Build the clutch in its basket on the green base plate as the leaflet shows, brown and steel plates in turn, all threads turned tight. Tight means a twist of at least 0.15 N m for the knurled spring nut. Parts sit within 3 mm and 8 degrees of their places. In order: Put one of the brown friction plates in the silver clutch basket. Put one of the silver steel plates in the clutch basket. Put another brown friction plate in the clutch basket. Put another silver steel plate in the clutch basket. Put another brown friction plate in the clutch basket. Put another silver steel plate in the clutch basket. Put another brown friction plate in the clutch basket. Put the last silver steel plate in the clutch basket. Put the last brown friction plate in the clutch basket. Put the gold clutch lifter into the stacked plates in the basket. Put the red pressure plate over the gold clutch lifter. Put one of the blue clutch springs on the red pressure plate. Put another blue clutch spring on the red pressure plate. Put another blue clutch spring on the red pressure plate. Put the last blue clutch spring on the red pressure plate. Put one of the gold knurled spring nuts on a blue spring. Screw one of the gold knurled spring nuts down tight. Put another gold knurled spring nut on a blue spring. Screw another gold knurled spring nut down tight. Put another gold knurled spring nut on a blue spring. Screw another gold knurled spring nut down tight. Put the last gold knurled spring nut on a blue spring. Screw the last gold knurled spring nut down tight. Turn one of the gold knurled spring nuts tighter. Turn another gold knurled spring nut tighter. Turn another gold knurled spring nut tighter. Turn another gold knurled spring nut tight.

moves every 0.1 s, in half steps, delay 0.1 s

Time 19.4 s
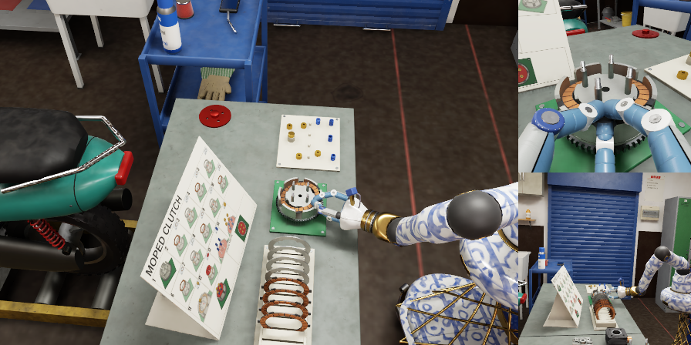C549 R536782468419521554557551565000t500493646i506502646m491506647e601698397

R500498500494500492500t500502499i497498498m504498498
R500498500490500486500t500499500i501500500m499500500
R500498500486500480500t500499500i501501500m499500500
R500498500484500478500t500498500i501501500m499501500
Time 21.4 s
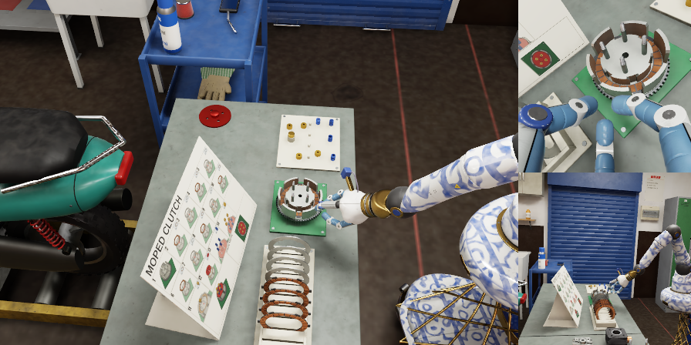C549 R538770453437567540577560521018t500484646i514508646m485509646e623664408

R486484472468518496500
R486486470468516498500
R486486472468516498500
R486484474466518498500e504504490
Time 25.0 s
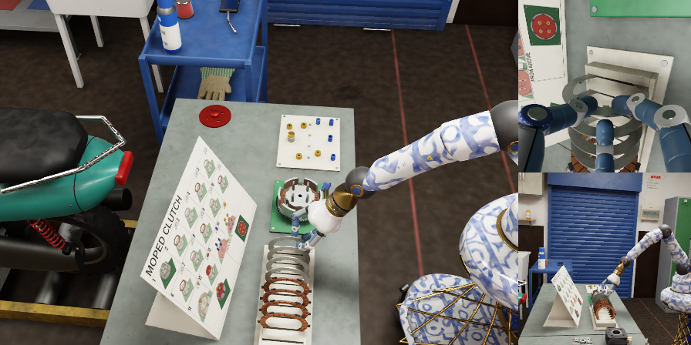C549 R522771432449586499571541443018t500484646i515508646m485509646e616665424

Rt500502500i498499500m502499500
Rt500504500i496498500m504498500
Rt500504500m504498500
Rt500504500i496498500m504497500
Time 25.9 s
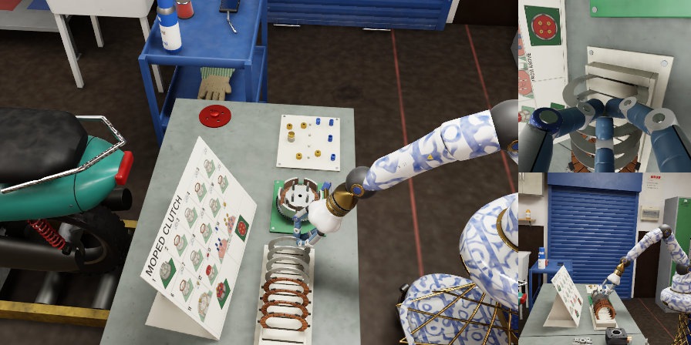C549 R522771432449586499571541443004t500491647i508505647m491506647e616665424

Rt500505498i495498497m508495496
Rt500509496i490495493m513493494
Rt500511494i487493490m515491491
R500496500
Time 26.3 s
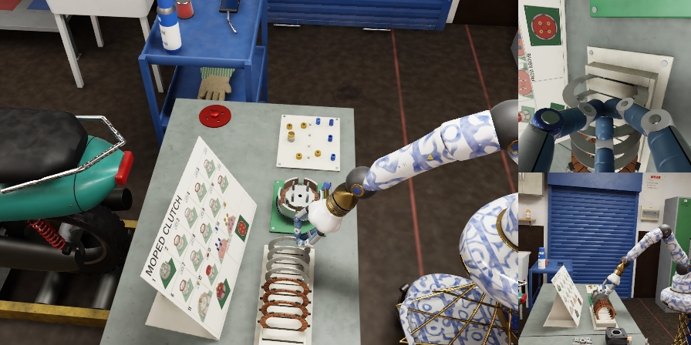C549 R522771432449586499571541443001t500492646i507503646m492505647e616665424

R500474500504502500500i487493492m515491491
R502450502508504500500t500510495
R504438506516500500500e533490440
R506442516524496502500e533498430
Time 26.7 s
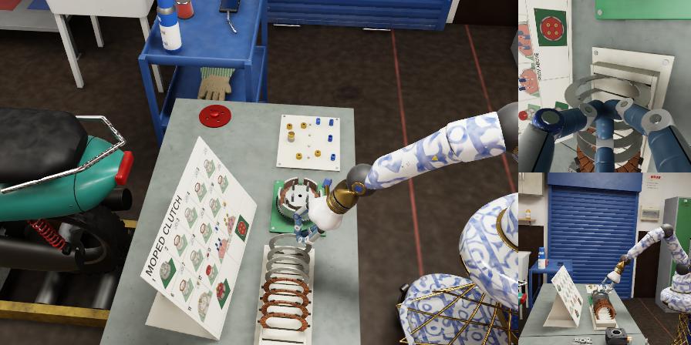C549 R522766432449586502570543443000t500492646i506502646m492505647e618663420

R508454522532494504500m514491491e531504428
R512466526536490503500e527510432
R512476528538488503500e523516434
R512480530538488503500e519522434
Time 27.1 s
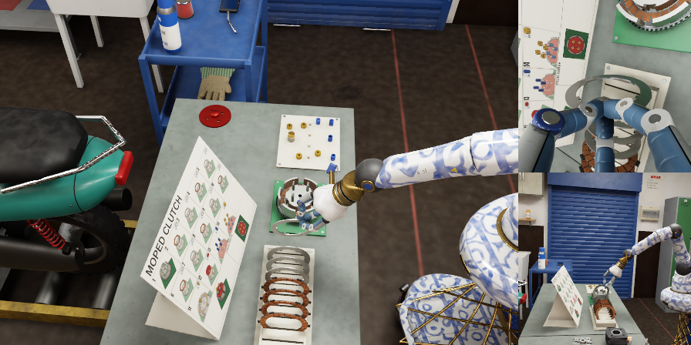C549 R524757436447584514571553454000t500492646i506502646m492505647e625663407

R512484530538490503500e517526436
R512486528538490505500e515526442
R512492528538488505500e513528448
R512496530538488505500e509526454
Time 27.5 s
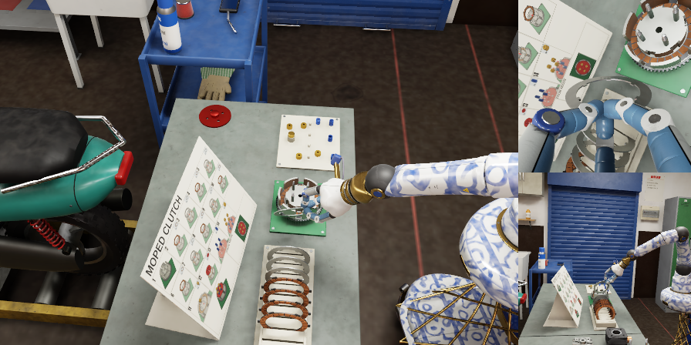C549 R526752443442574533572566479000t500492646i506502646m492505647e629667395

R512500530536488503500e505526462
R512502530536488503500e504524468
R512506530536488505500
R512508530538490505500
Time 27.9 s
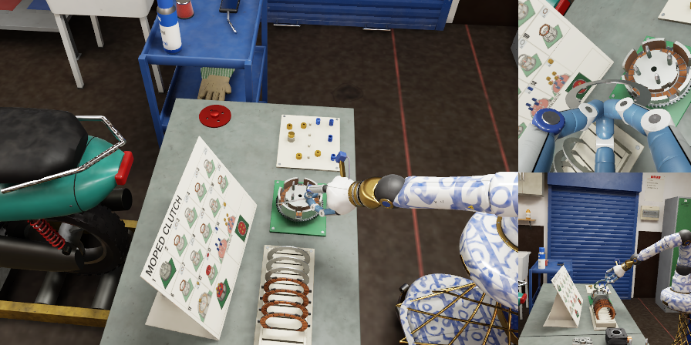C549 R528751449437564544571570500000t500492646i506502646m492505647e631672388

R514512530538490505500
R514518528536488503500e484532478
R512522530536488503500e478538480
R512524530536488505500e472548478
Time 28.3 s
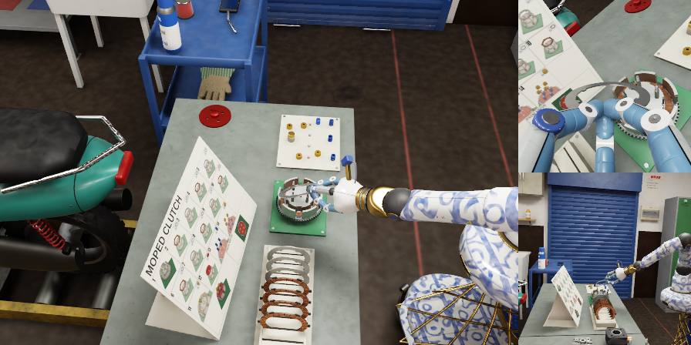C549 R531753455431548554567569525000t500492646i506502646m492505647e629677384

R514528530536488505500e468560474
R514532530536488503500e464574473
R512536530534488504500e462588475
R510538530532490506500e462596477
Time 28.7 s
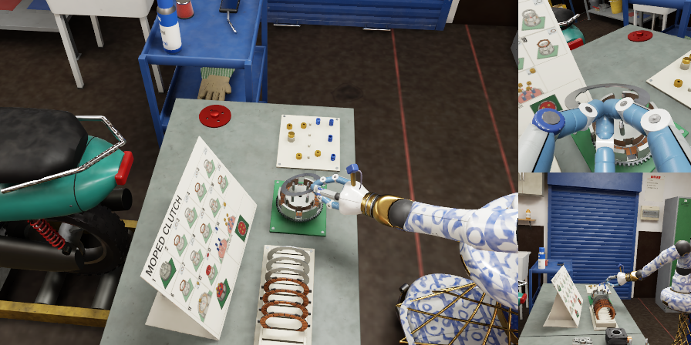C549 R534759463424529558561560551000t500492646i506502646m492505647e622689379

R510538524526492506500
R508534516520494504500
R506522508
R502508504504498500500
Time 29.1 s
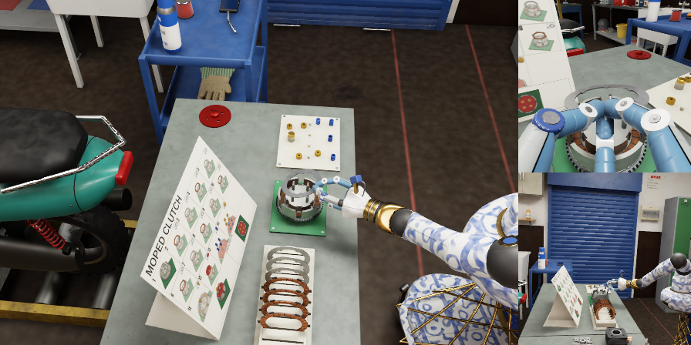C549 R536766467419515557556551566000t500492646i506502646m492505647e615707375

hold
hold
R500512500500498506500
R500526500500494512500
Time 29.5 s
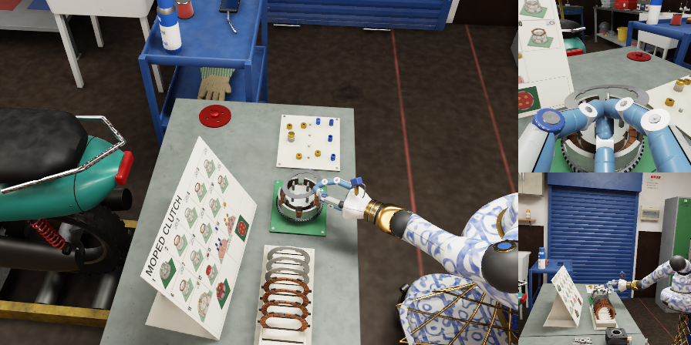C549 R536767468419514557555549567000t500492646i506502646m492505647e615709375

R498538500500494512500
R498540500500496508500i486494491
R500538500
R500534500
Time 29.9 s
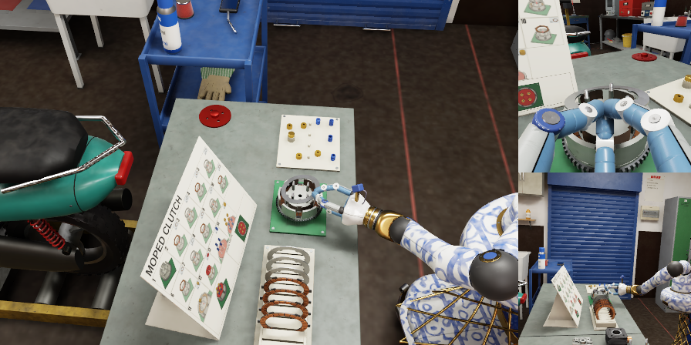C549 R536774468416508554549553569000t500492646i506502646m492505647e611718375

R500526500
R502522500
hold
hold
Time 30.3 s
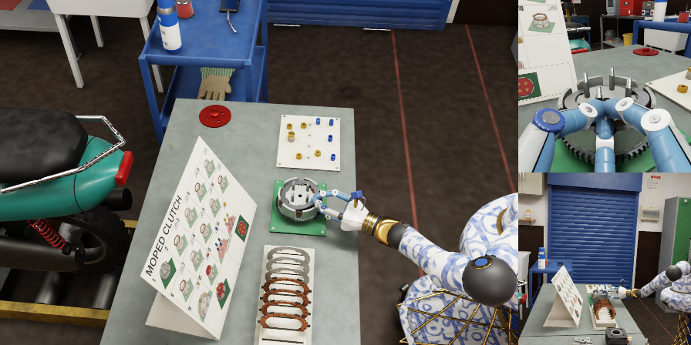C549 R536780468416508554549553569000t500492646i506502646m492505647e610724376

R500500500
hold
Rt500508496i489496494m510493494
R500500500496500492500t500503499i496498498m504497498
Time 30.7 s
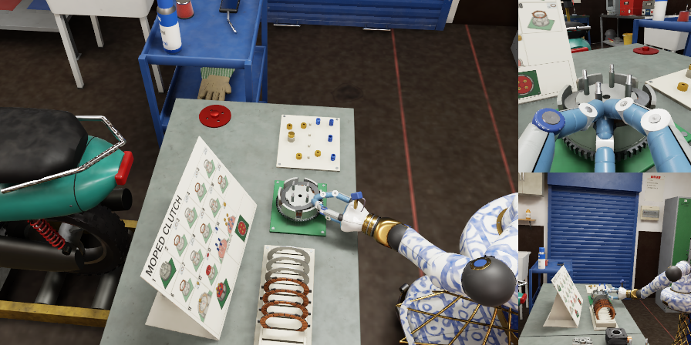C549 R536781468416508554549553569000t500492646i506502646m492505647e610724376

R500502500490500484500t500499500i501500500m499500500e496460510
R500502500486500480500t500499500i501501500m499501500
R500502500484500478500t500498499i501501499m499501499
R502500500484500480500t500498499i502501499m499501499
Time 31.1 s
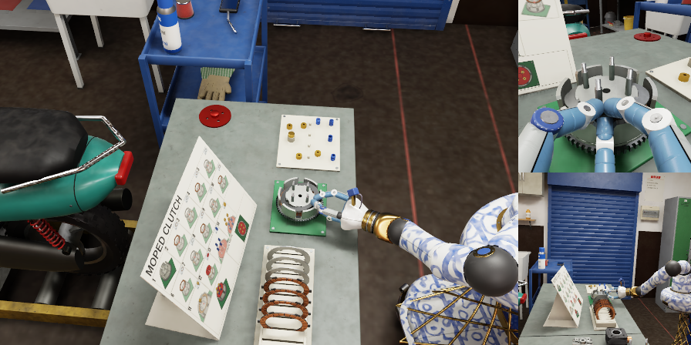C549 R536782468418521553555552565004t500490647i508503647m490506647e610717377

R504498498488500482500t500495500i505503500m496502500
R506494494492500488500t500494501i506504501m494503500
R510492494494500492500i505504501m494503500
R516494490t500497500
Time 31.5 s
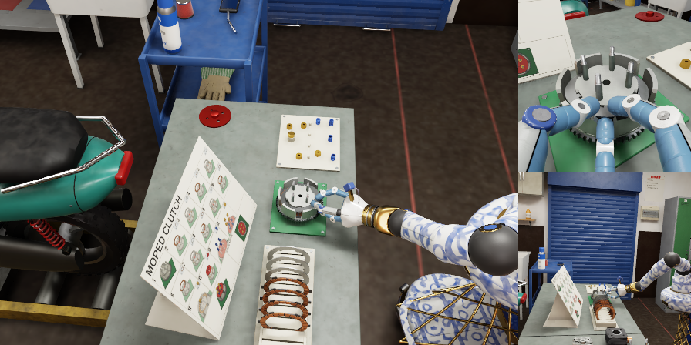C549 R537782467421534551561551561015t500485647i513506646m486509647e609705382

R520492484498500496500i501502500
R522474472494502498500m501499500
R517454460490504498500
R505456444480510498500m502499500e558418501
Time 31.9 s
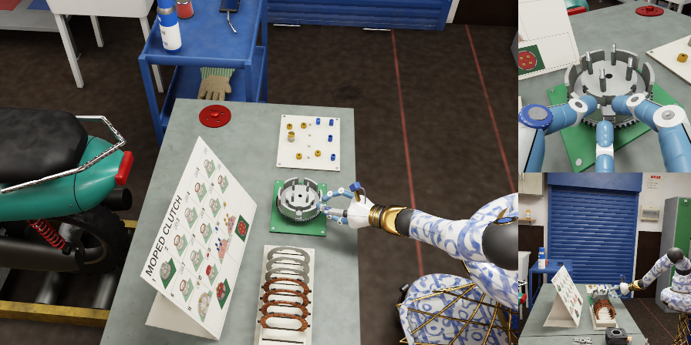C549 R540779463422537550562551559019t500483647i514508647m483510647e613698381

R489470428470514496500e558424505
R481480420466516496500e554444499
R479482418466518496500e550466489
R479484418466518496500e546482481
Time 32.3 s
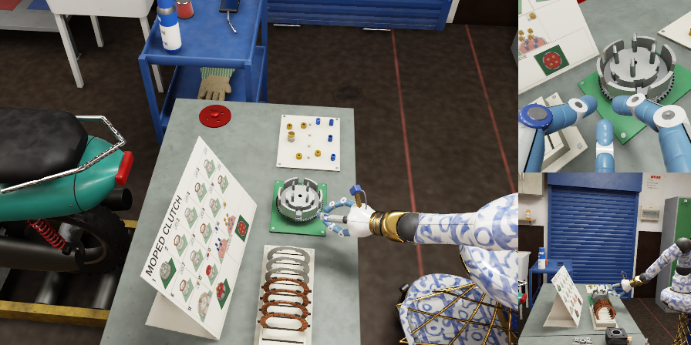C549 R539772447428549548568561540018t500483647i514508647m485509647e625683381

R479484420466518496500e544498473
R479484422466518496500
R479484420466516496500
R479482418464516497500e526518472
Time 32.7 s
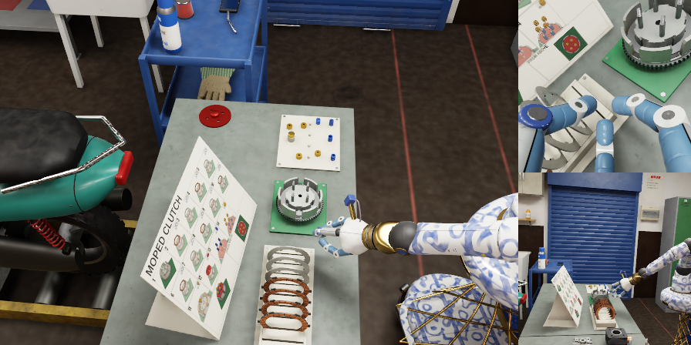C549 R535769430435563543574566514018t500483647i514508647m485509647e635682375

R481482420464516497500e516514482
R481484424466518496500e508514488
R479484422466516496500e502512492
R479484422466516496500e496506498
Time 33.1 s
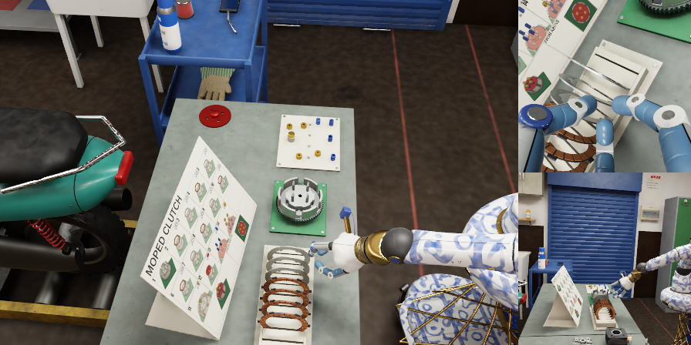C549 R532766412442574532576564488018t500483647i514508647m485509647e639686370

R479484422466516496500
R479484424464518497500
R479484424464516497500
R479486424466516498500
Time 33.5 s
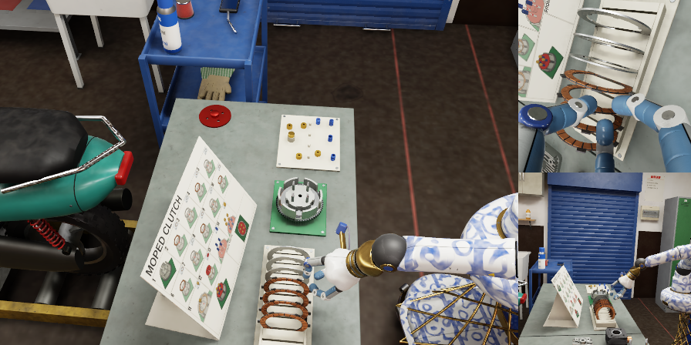C549 R528763395447583519574556463018t500483647i514508647m485509647e638688370

R481490426468514498500
R479500442474512498500
R479508462480508498500
R486508482
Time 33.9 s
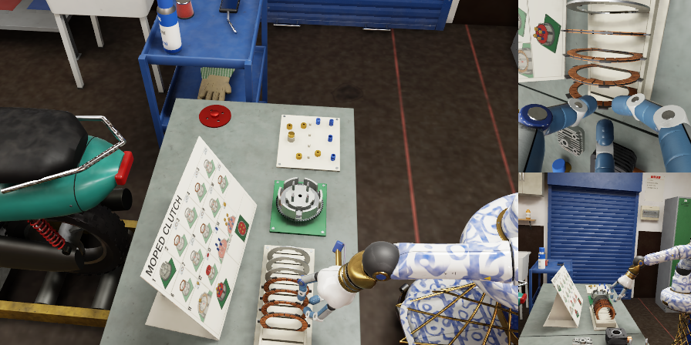C549 R524762381450586507571545446018t500483647i514508647m485509647e634689371

R496502494496500500500
R500500500498500500500
hold
hold
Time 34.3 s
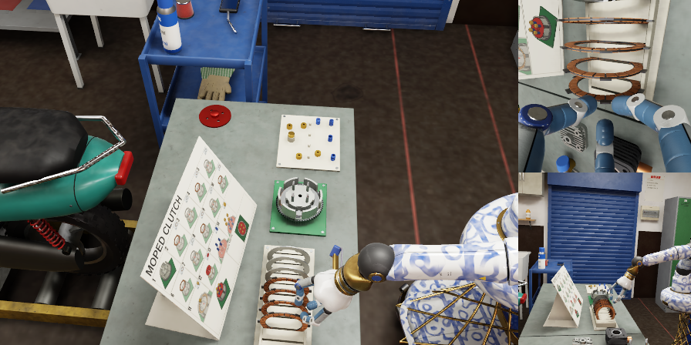C549 R523762379450587505570543444018t500483647i514508647m485509647e632690371

Re496472520
Re489450540
Re487446548
Re485454550
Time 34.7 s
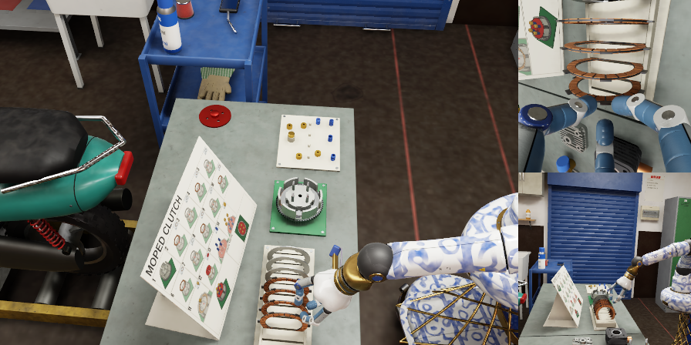C549 R522763379450587505570543443018t500483647i514508647m485509647e631685375

R502500498e485460548
Re483466546
Re483470546
R500498500500498500500e485476540
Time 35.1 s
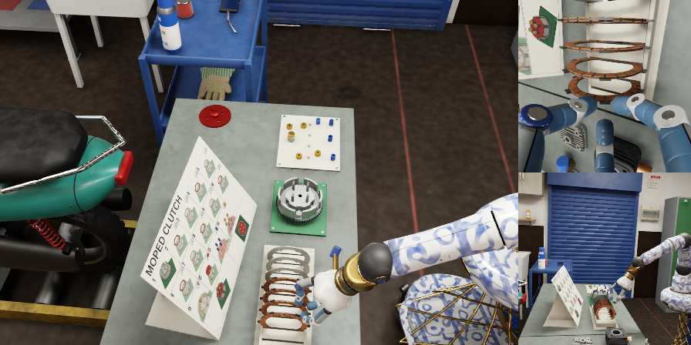C549 R523763379450587505570543443018t500483647i514508647m485509647e628676385

Re492488522
hold
hold
hold
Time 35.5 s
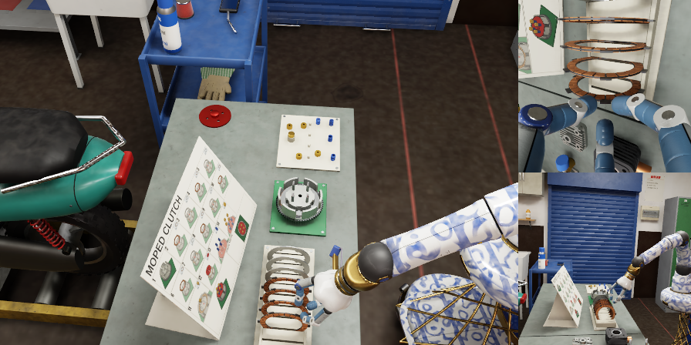C549 R522763379450587504570543444018t500483647i514508647m485509647e626673391

R490518498500502500500
R482536496498502502500e482530480
R478540496e482534478
R482530500e486530482
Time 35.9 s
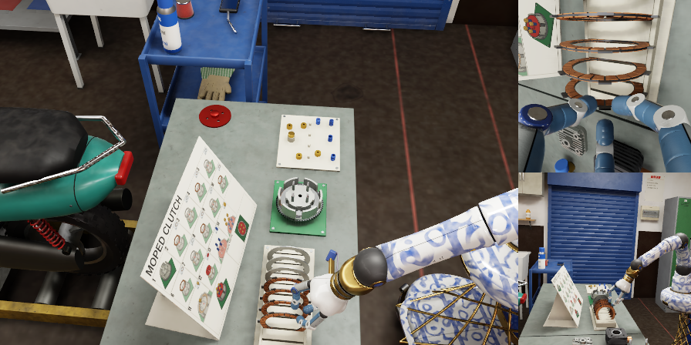C549 R520767379450586504570543443018t500483647i514508647m485509647e624676389

R490516502
R496506500
hold
hold
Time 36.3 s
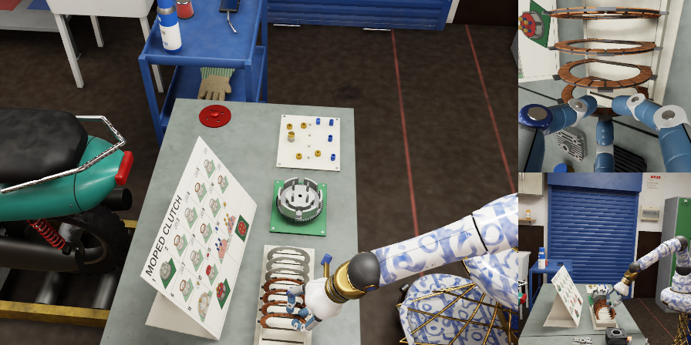C549 R518770379449586504570543443018t500483647i514508647m485509647e622680386

Rt500503500i498498500m503498500
Rt500505500i496497500m504497500
Rt500505500i496497500m505497500
Rt500505500i495498500m505497500
Rt500505500i495498500m505497500
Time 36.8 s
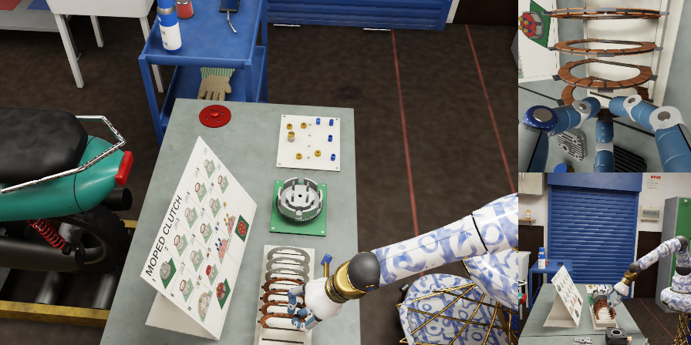C549 R518771379449586504570543443010t500487647i511506647m489507647e622680386

Rt500503500i495497500m501499500
Rt500500499i494497500
Rt500503498i496498498m506496497
Rt500508496i492497494m513493493
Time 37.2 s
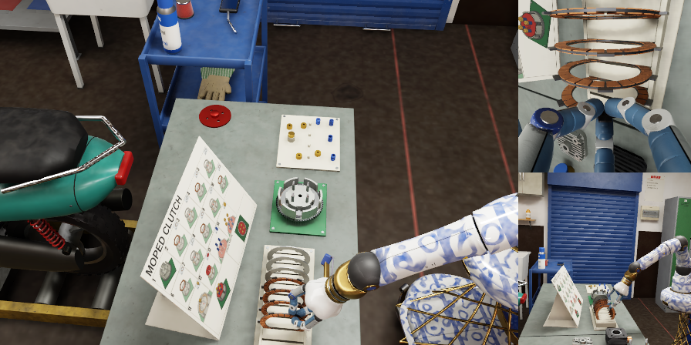C549 R518770379449586504570543443005t500490647i508504648m489506648e622680386

Rt500511495i487494491m517491491
R500494500t500511495i486493491m517491490
R500474500e510496494
R502448500m516490490e522492488
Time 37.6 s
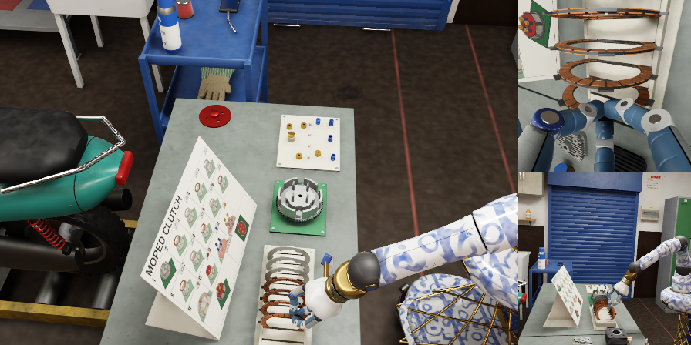C549 R518770379450586504570543443001t500492646i506503646m491505648e622680386

R510422500500502500500i487494492e536484483
R520406500e546480481
R526396500502500500500e552482479
R526394504504498500500e548482485
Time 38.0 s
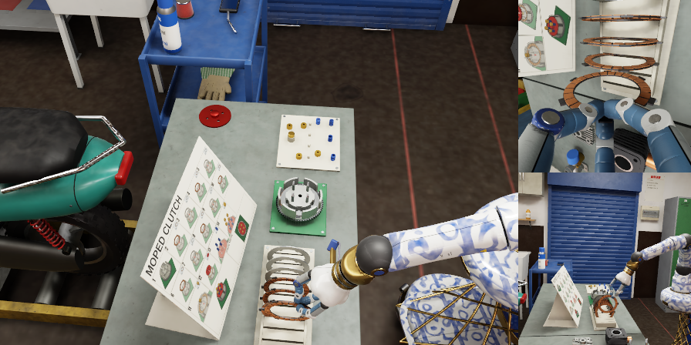C549 R521753379449586504569543443000t500493646i506503646m491506648e629677384

R524398520512496500500e542482491
R523406538520494502500e538488489
R519430556528492504500e532500482
R513458568534490504500e526514474
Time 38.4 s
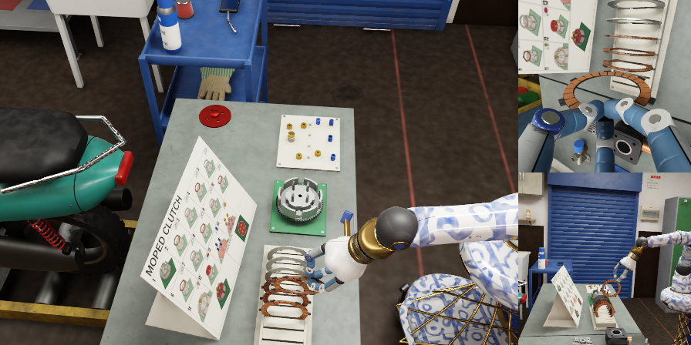C549 R526732384448585510571550450000t500493646i506503646m491506648e638673381

R511488574538490503500e520522470
R511508574538490503500e518530466
R511520574538488503500e515534464
R511526576538488503500e514532468
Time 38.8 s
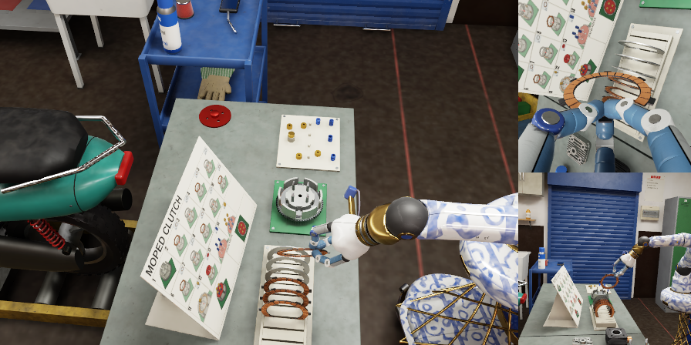C549 R528730400444578527572562470000t500493646i506503646m491506648e643676376

R511532576538488505500e512536468
R511536576538488505500e510538470
R511536576538488503500
R513538576536490503500
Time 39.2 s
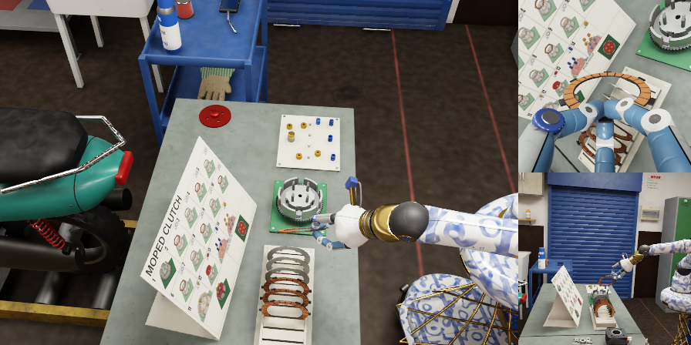C549 R530737416438567541572570495000t500493646i506503646m491506648e646683370

R513540576538488505500
R511542574538488505500
R511544576538488503500
R511546576536488503500m515489490
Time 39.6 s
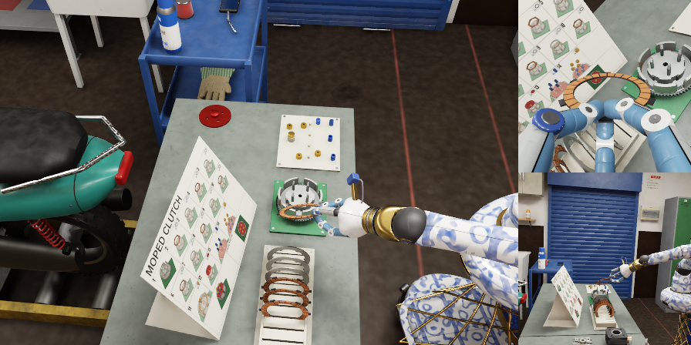C549 R532743430433554551569571516000t500493646i506503646m491506648e645687367

R513546576536488505500
R513546576536488505500
R511546576536488503500e440534511
R511546576536488503500
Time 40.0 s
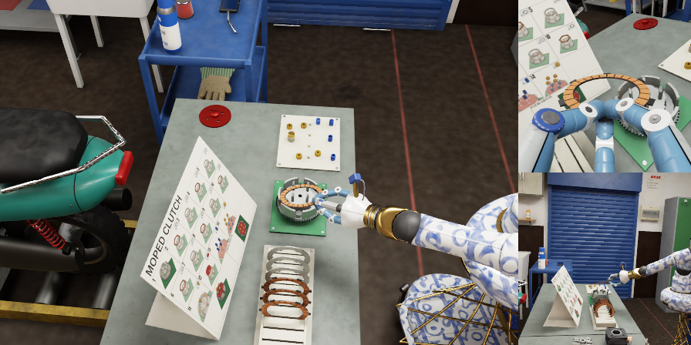C549 R533752446427537557564565540000t500493646i506503646m491505648e637692368

R513548574536488503500
R511548568534488504500
R509544556526490504500
R509538540516494504500
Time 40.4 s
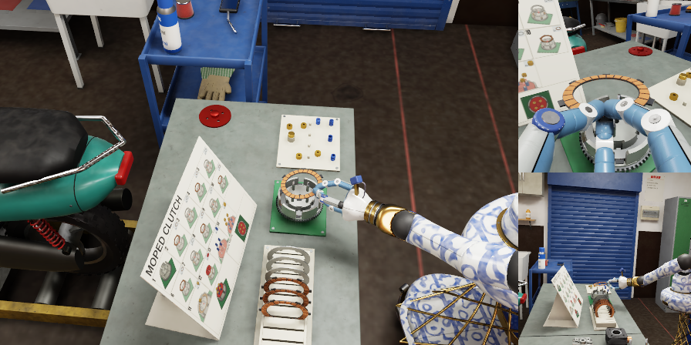C549 R535763464420518558557552563000t500493646i506503646m491505648e623705370

R506522520508496502500
R502508506
hold
hold
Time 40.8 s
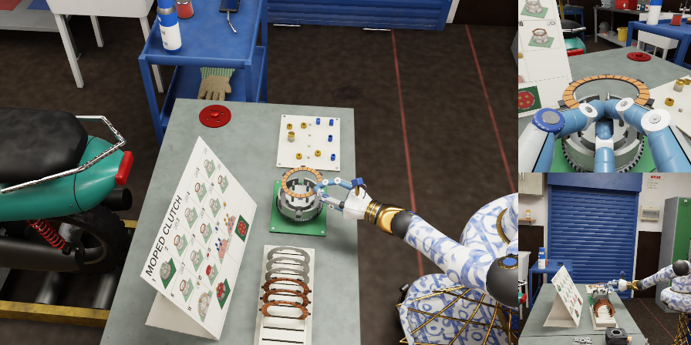C549 R536767467419514557555549567000t500493646i506503646m491505648e618715371

hold
hold
R498498500
hold
hold
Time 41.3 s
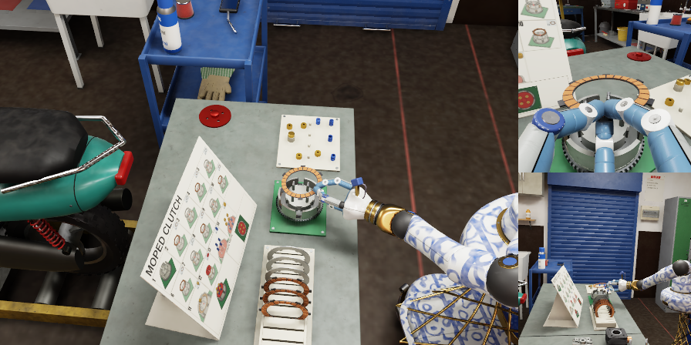C549 R536767467419514557555549567000t500493646i506503646m491505648e618715371

hold
R498510500494500496500
R498522500488498492500
R498536500488496490500e482488518
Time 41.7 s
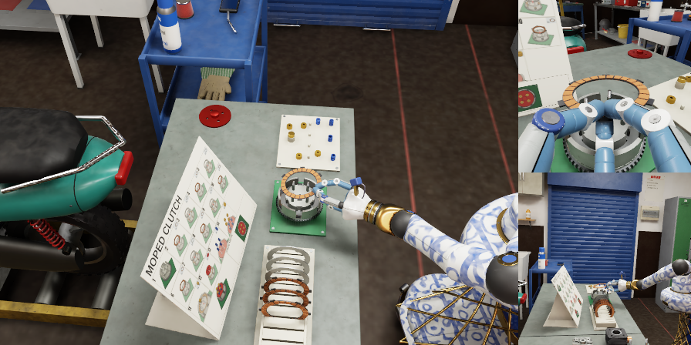C549 R536769467419517556556550566000t500493646i506503646m491505648e617713372

R498542500492498492500e484508512
R498542500
R500540500
R500532500
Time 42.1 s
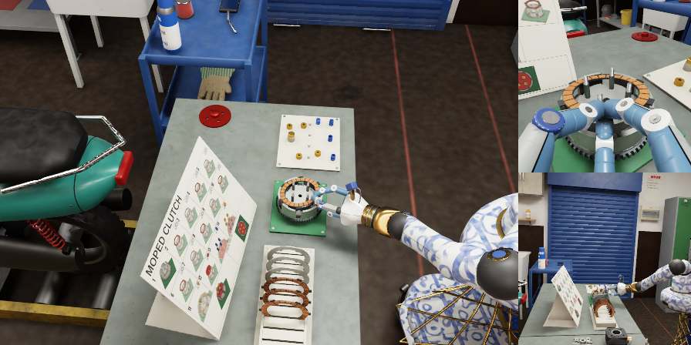C549 R535777467419523554557551564000t500493646i506503646m491505648e614714374

R500526500
R500514500
hold
hold
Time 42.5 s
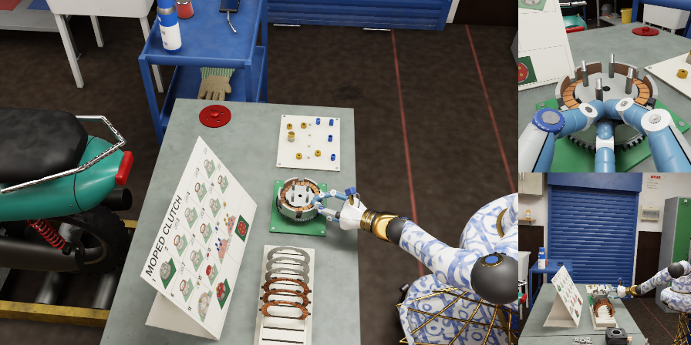C549 R535782467419523554557551564000t500493646i506502646m491506647e613719374

R500500500494498492500t500505497i493497496m508494495
R500500500488498484500t500501500i500499500m501500500
R500500500484500478500t500499500i501500500m499500500e485412542
R500500498484500478500t500498500i501501500m499500500e485400556
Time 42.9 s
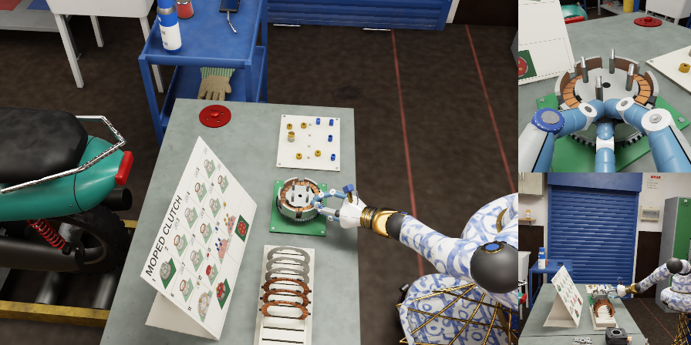C549 R535782467421532552561550562003t500492647i507503647m490507648e611713377

R500498498484500480500t500498499i502501499m499500499
R502494498486498482500t500497499i502502499m498500499e497420556
R506492494492498488500t500492500i507505500m494502499e503438540
R510490492496500494500t500492501m494501499e506456526
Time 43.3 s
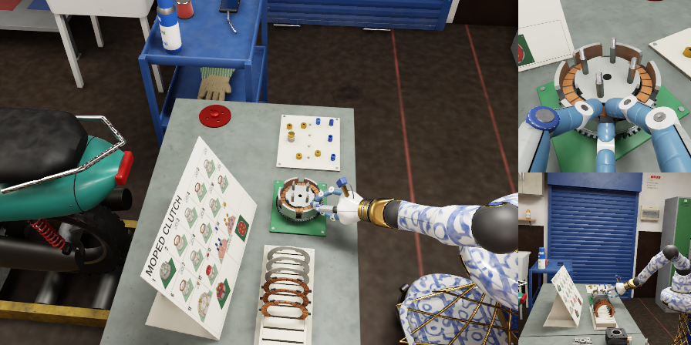C549 R536782467426547548567547557008t500488646i509504646m488508648e609695388

R516494488496500496500t500496501i504503501m495501499e510464518
R520492486496500496500m497500499e514460518
R522472478494502496500m501499500e530440524
R520454474490506498500m502499500e544420531
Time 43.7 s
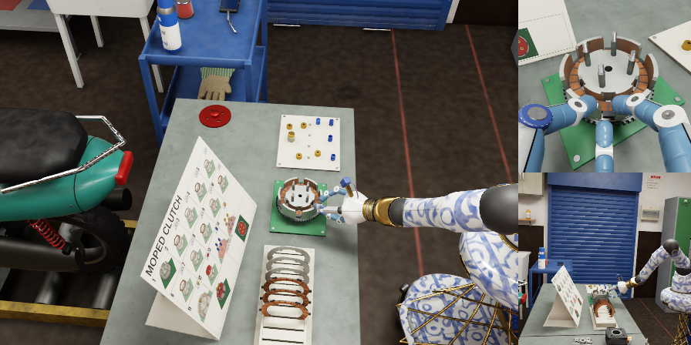C549 R539780464428551547569546556020t500483647i514508647m483509646e611686392

R508458468480510498500e545426537
R494472466472516498500e535442538
R485482464468518498500e527454536
R483484464468518498500e522464530
